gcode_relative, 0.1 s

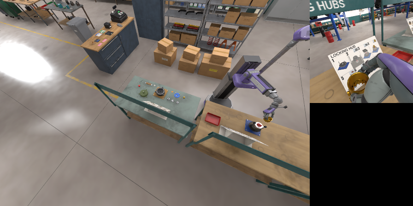R 719 74 313, 70 25 -67, 33 -94 0, 47, tips 13 15 122, 23 76 123, 6 77 124, -7 29 65, -16 31 57. Base. Camera 1362 -1116 1626, -45 -16 -88, -17 98 -9

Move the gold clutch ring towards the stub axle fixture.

G91 G1 X-0.4 Y-14.5 Z-17.5 A-0.1 B0.1 C-3.1 S31.5
